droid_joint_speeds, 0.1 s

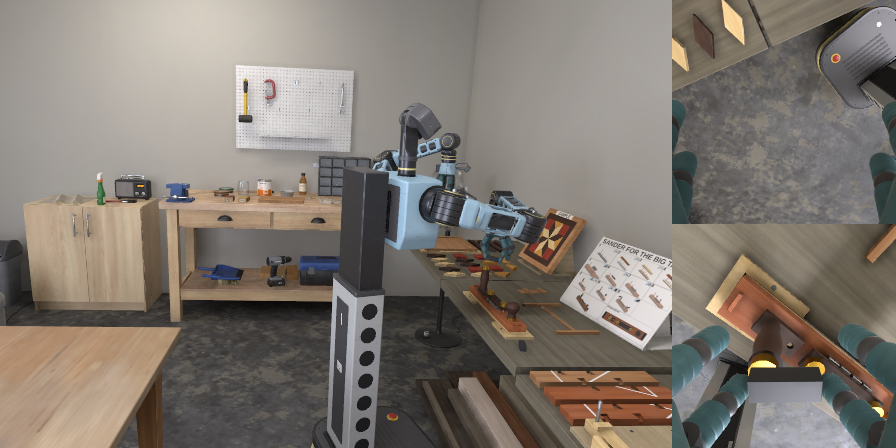R joints 77 16 -78 89 -103 99 -42, 464 -7 184, 0 0 -100, 38 -92 0, 64, tips 18 -40 131, 19 40 131, -19 30 133, -19 -29 133. L joints 116 62 -85 113 113 -110 105, 388 248 386, 0 0 -100, -65 -76 0, 112, tips 18 66 131, 19 -66 131, -19 -66 131, -19 66 131. Torso joints 713. Base. Camera -748 -1399 660, 36 91 -21, 93 -36 4

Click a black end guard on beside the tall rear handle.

[0.04, -0.45, -0.19, -0.35, 0.00, -0.19, -1.50, 0.42, 0.000, 0.000, 0.000, 0.000, 0.000, 0.000, 0.000, 0.000, 0.000, 0.000, 0.000, 0.000, 0.00, 0.00, 0.00, 0.00, 0.00, 0.00, 0.00, 0.00, 0.000, 0.000, 0.000, 0.000, 0.000, 0.000, 0.000, 0.000, 0.000, 0.000, 0.000, 0.000, 0.000, 0.000, 0.000, 0.00]
